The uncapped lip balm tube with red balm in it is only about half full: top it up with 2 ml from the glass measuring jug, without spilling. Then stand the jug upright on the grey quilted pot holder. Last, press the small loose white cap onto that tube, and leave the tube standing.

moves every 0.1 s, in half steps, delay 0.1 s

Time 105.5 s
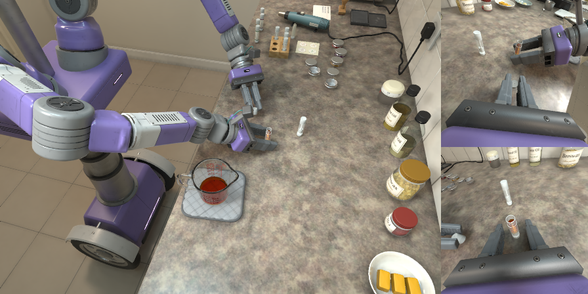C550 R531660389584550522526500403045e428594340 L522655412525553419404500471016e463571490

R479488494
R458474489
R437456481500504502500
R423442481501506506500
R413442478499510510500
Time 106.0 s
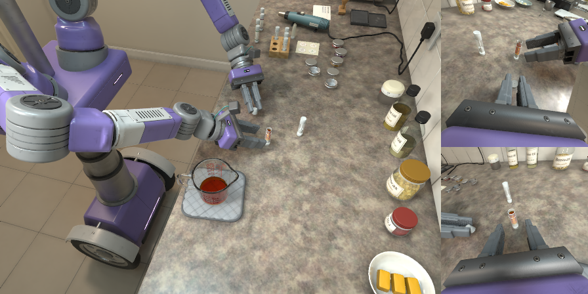C550 R521653386584551521524501403045e422588335 L522655412525553419404500471016e463571490

R405450477499516512500
R402454474500518514500
R404456471498518514500
R405462461498516514500
R407468447500516514500
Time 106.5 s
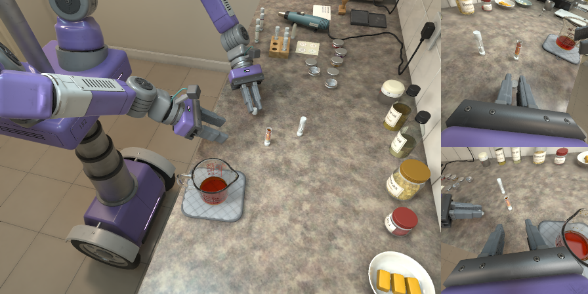C550 R495640379579560508510501400045e407564331 L522655412525553419404500471016e463571490

R417478430500516514500
R424486419499516512500
R431492412499514512500
R437496411499512512500
R450498423499510508500
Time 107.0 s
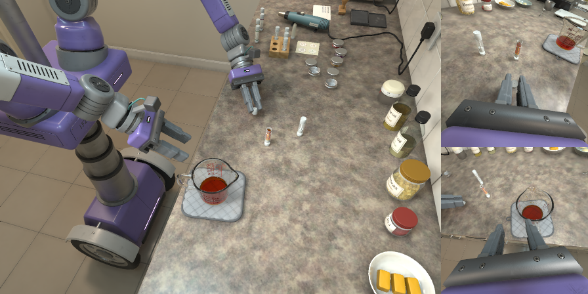C550 R474635358572569498496501400045e385545333 L522655412525553419404500471016e463571490

R463498444499508506500
R480500470
hold
hold
hold
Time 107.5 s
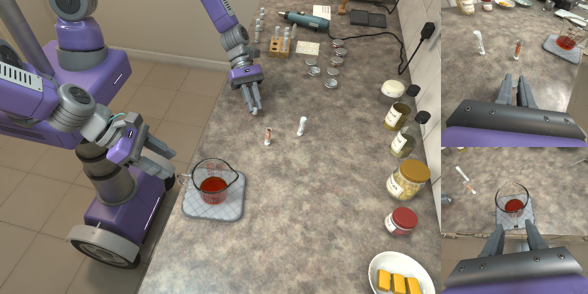C550 R468635349569572494491500400045e376540336 L522655412525553419404500471016e463571490

hold
hold
hold
hold
hold
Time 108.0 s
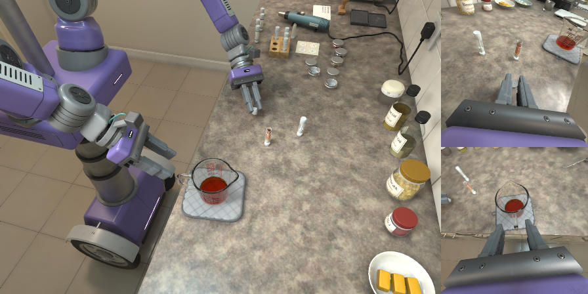C550 R468635348569572494491500400045e377540336 L522655412525553419404500471016e463571490

R508516501500502500500
R516538500
R526560499
R532572496500502500500
R530566498
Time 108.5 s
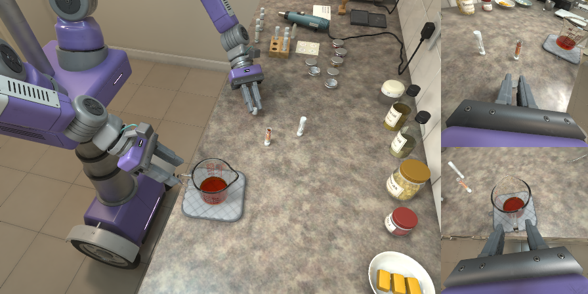C550 R473647348569572493490500401045e385552327 L522655412525553419404500471016e463571490

R526552499
R520536498
R516524498
R508512499
hold
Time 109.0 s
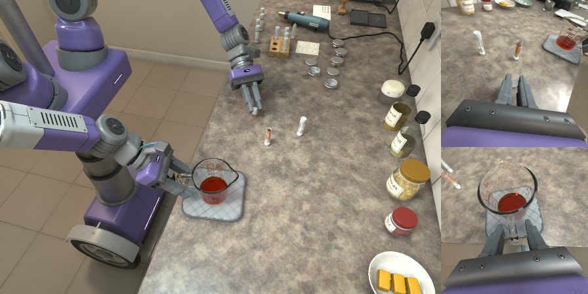C550 R478656348569572493490500401045e391562323 L522655412525553419404500471016e463571490

R500500500
R500500500500500502460
R500500500500500502460
R500498500500500500460
R500500500
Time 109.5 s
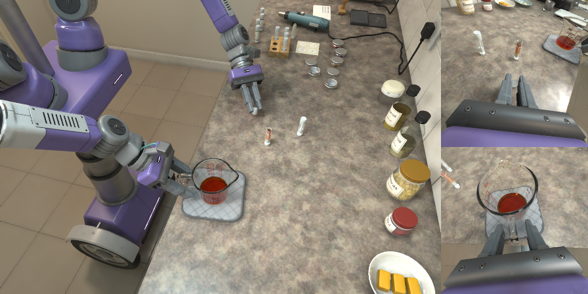C550 R478656348569572493490500401045e391562324 L522655412525553419404500471016e463571490

R500500500500500500460
hold
hold
hold
hold
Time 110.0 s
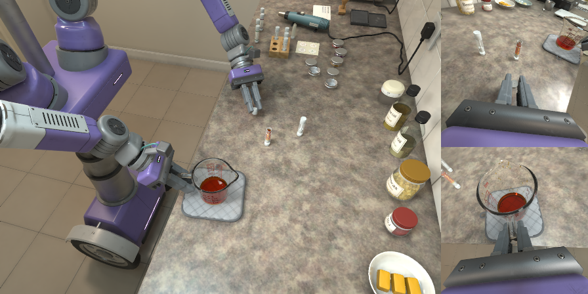C550 R478656348569572493490500401016e391562324 L522655412525553419404500471016e463571490

hold
hold
hold
R500486498
R500472496
